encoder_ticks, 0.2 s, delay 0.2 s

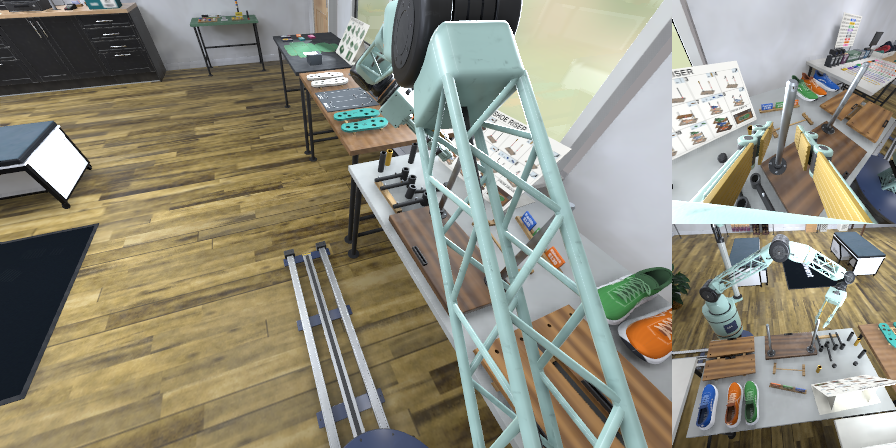R joints -43 56 61 -46 97 -51, 825 413 299, 18 -81 -56, -98 -22 0, 45. Torso joints 23. Base. Head 37 48. Camera 42 257 731, 53 41 -74, 61 -80 0
1558,2683,2737,1527,3153,1467,45,23,0,0,2048,2472,2593

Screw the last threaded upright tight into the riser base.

1615,2549,2789,1700,3011,1333,45,23,0,0,2048,2471,2593
